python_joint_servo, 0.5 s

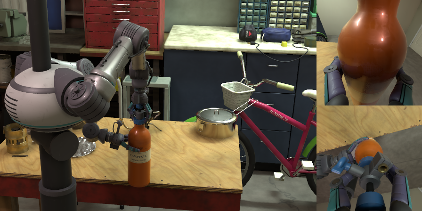R joints 130 -15 32 90 -23 -43 104, 325 13 264, 0 0 -100, 58 -82 0, 33, tips 0 -23 96, 8 20 96, -8 22 97. L joints 78 21 32 107 -53 67 50, 322 15 165, 69 -69 -21, -71 -70 0, 74, tips 0 43 96, 8 -42 97, -8 -42 97. Torso joints 451. Camera -551 -1204 892, 58 73 -36, 79 -61 1
right.servo_j([2.266, -0.262, 0.566, 1.565, -0.409, -0.745, 1.823])
right.gripper.move(0.033)
right.move_thumb(0.000, -0.023, 0.096)
right.move_index(0.008, 0.020, 0.096)
right.move_middle(-0.008, 0.022, 0.097)
left.servo_j([1.357, 0.371, 0.566, 1.870, -0.922, 1.170, 0.864])
left.gripper.move(0.074)
left.move_thumb(0.000, 0.043, 0.096)
left.move_index(0.008, -0.042, 0.097)
left.move_middle(-0.008, -0.042, 0.097)
torso.move(0.451)

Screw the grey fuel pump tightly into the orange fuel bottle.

right.servo_j([2.270, -0.259, 0.568, 1.570, -0.410, -0.748, 1.819])
right.gripper.move(0.018)
right.move_thumb(0.000, -0.004, 0.089)
right.move_index(0.008, 0.006, 0.092)
right.move_middle(-0.008, 0.006, 0.092)
left.servo_j([1.358, 0.374, 0.567, 1.873, -0.923, 1.170, 0.871])
left.gripper.move(0.059)
left.move_thumb(0.000, 0.008, 0.093)
left.move_index(0.008, -0.016, 0.097)
left.move_middle(-0.008, -0.015, 0.098)
